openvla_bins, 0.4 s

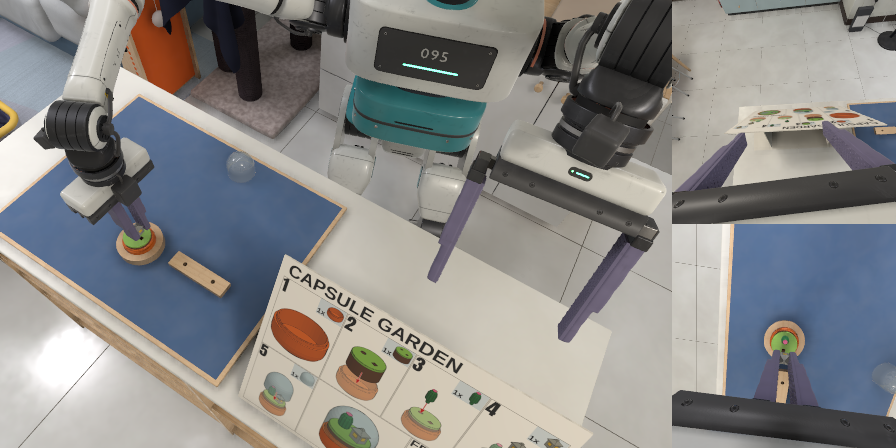R -347 6 852, -6 51 86, 52 -71 46, 14. L 169 73 498, -27 82 51, -90 -41 18, 128. Base. Camera 843, 6 -51 -86

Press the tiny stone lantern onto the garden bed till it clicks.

126 130 133 128 128 128 0 128 128 128 128 128 128 255 128 128 128
